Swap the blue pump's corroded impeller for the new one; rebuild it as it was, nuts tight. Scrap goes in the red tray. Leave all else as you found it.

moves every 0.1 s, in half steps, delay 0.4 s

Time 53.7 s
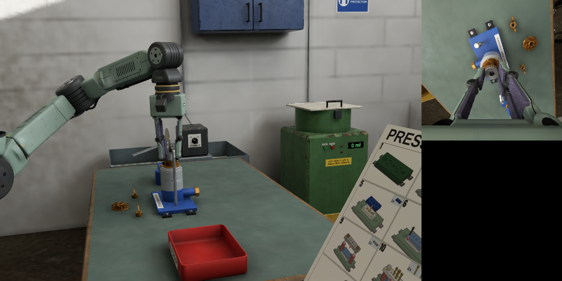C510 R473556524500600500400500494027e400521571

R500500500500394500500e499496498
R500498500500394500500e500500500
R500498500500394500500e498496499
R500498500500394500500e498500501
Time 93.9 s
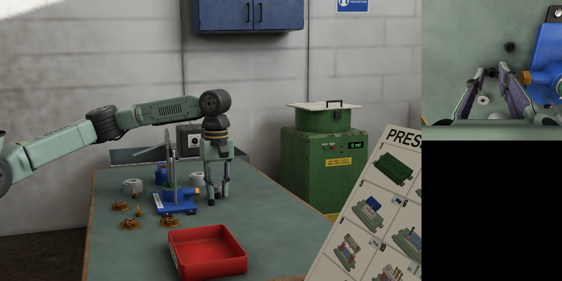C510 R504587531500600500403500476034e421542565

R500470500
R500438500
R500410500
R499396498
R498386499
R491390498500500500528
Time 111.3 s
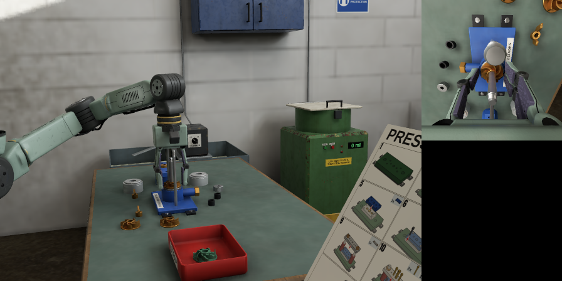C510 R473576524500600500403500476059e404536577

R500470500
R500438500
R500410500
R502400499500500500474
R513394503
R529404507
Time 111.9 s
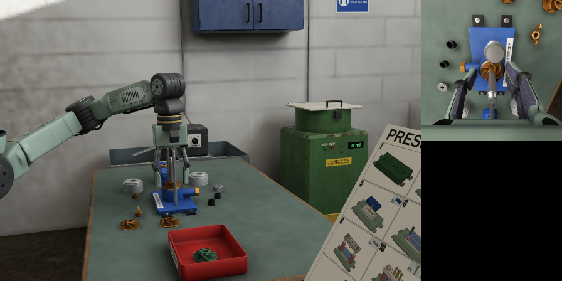C510 R474571524500600500403500476059e404533576

R562438515
R592478521
R606512526
R601534523
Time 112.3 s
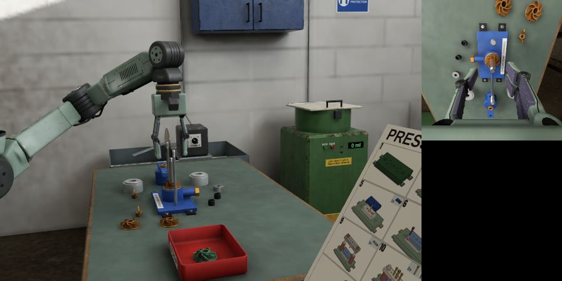C510 R475550525500600499403500476050e406523569

R579562519
R551590514
R527608509
R509608504
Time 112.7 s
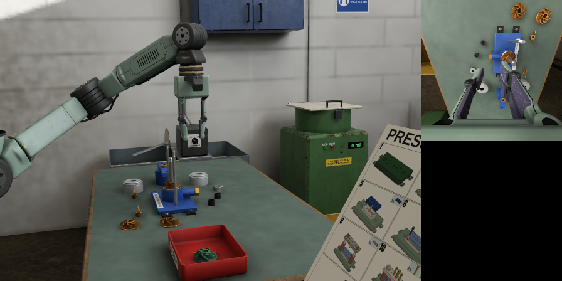C510 R494546529499600499403499476033e420524557

R500590500
R500568500
R500536500
hold
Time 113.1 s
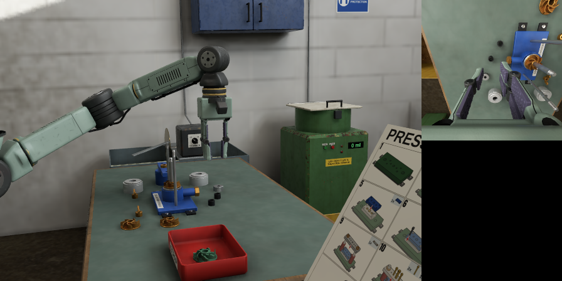C510 R504565531499600500403499476033e422534560

hold
hold
R502524499
R500546500
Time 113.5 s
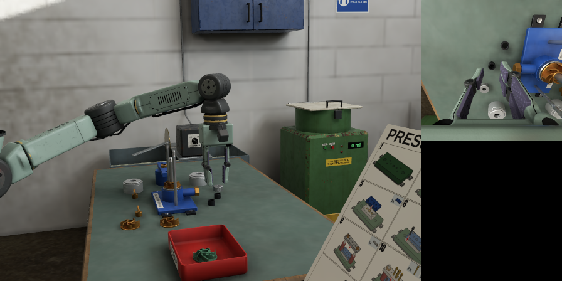C510 R504577531500600500403500476033e422538563

R500550500
R500536500
R500520500
hold
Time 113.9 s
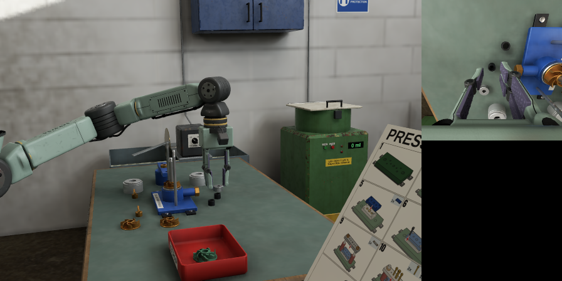C510 R504582531500600500403500476034e422541564

hold
R500498500500500500466
hold
hold
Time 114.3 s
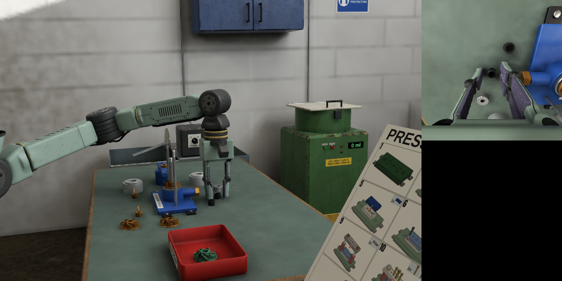C510 R504587531500600500403500476033e421543565

hold
hold
hold
hold
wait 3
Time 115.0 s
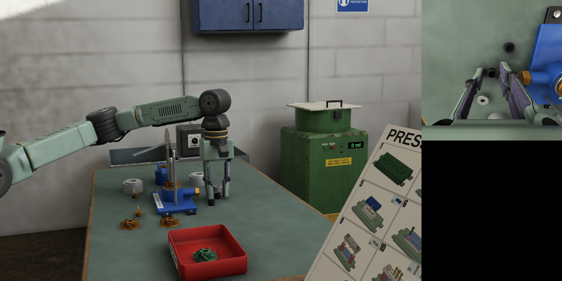C510 R504587531500600500403500476025e421543565

hold
hold
R500474500
R500446500
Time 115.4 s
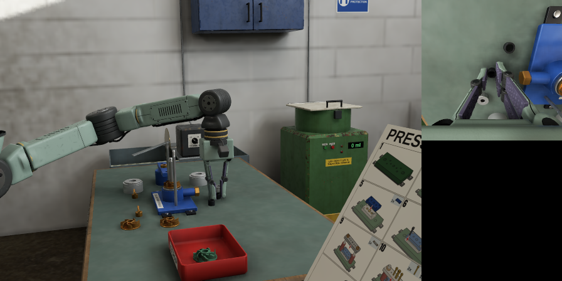C510 R504587531500600500403500476016e421543565

R499418498
R499406498
R500398500
R498400501
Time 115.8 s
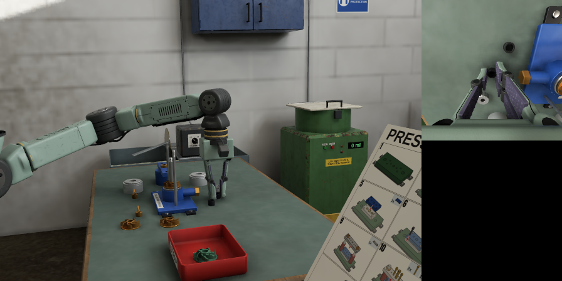C510 R504583531500600500403500476016e422540564

R486402495
R469406492
R443428486
R418454480
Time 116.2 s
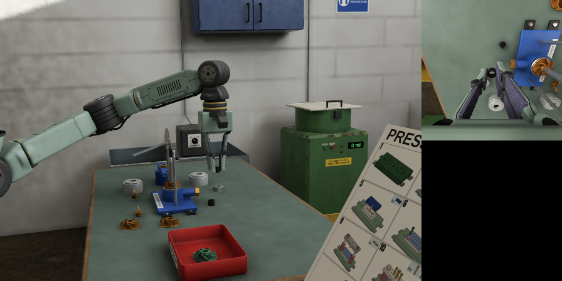C510 R504563531500600499403500476016e423530557

R404480480
R401498478501500502500
R419522482
R443540486
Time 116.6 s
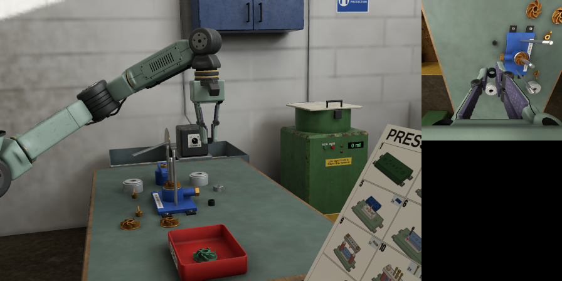C510 R495545529501600500403501476016e416522559

R469552492
R489550497
R500532500
hold
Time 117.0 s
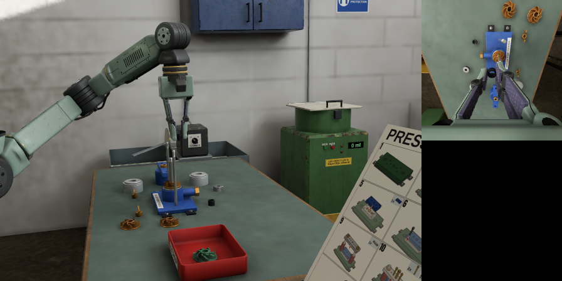C510 R476546525501600501403501476016e405522569

hold
R500500500
R500502500
R500504500
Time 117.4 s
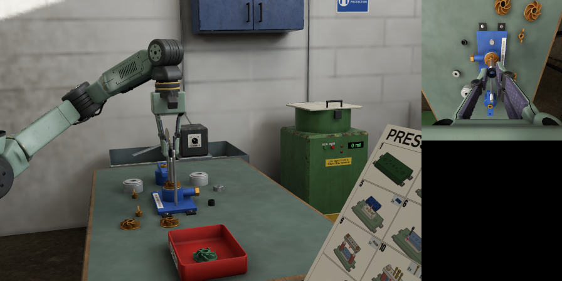C510 R474554524500600500403500476016e404526572

R500508500
R500510500
R500510500
R501510502
R501510502
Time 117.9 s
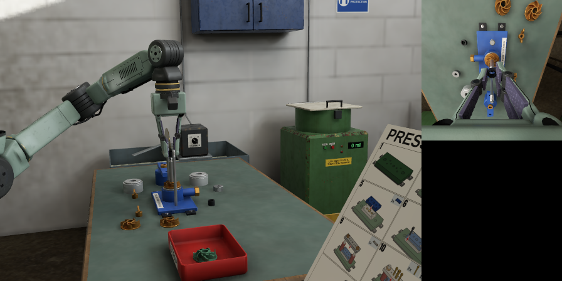C510 R474555524500600500403500476016e404526572

R500510500
R500508500
R500506500
hold
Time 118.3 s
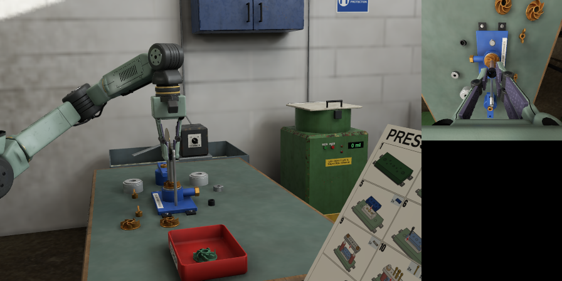C510 R474557524500600500403500476016e404527573

hold
hold
R500520500
R500540500
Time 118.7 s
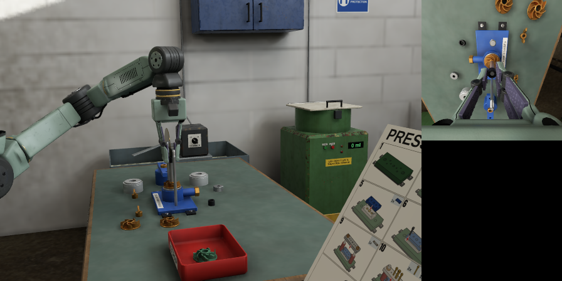C510 R474559524500600500403500476016e404528573

R500550500
R500548500
R500538500
R500524500498500501516
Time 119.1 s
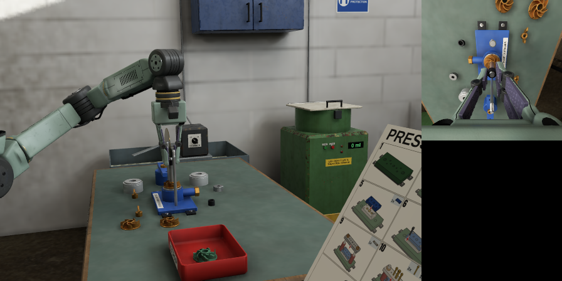C510 R474563524500600500403500476016e404530574

R500512500
hold
hold
hold
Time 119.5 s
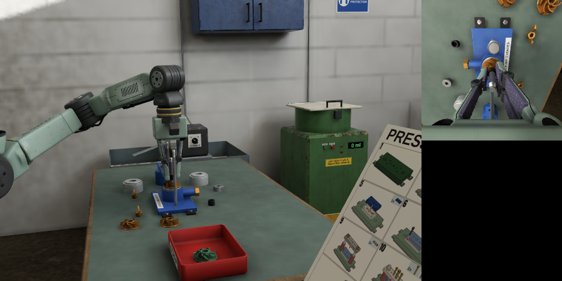C510 R474571524500600500403500476017e404534576

hold
hold
hold
R500470500
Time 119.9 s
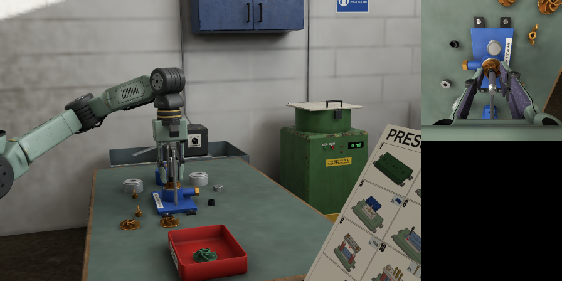C510 R474572524500600500403500476032e404534576

R500440500
R499410498
R501400504502500499540
R508406525502500499540
R519424549500500500540
R528458577500500500535
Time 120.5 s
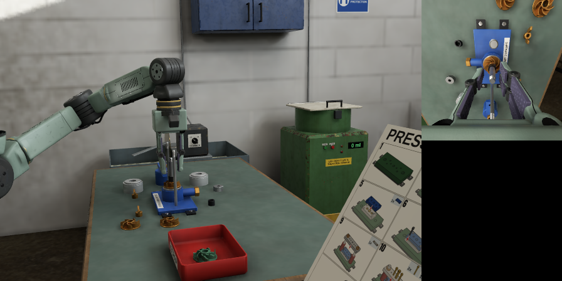C510 R474560524500600500403500476032e404529574

R535486596
R537502604
R538504608
R535512604
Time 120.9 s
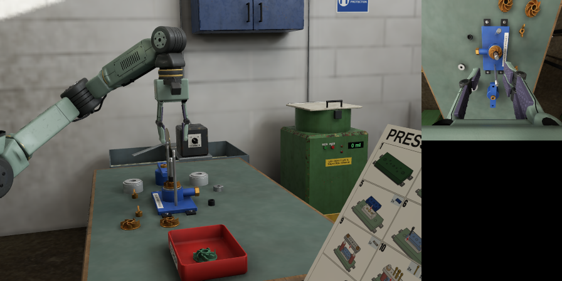C510 R477544534500600500403500476056e404523570

R534524599
R529554581502500499500
R521584558
R513606534
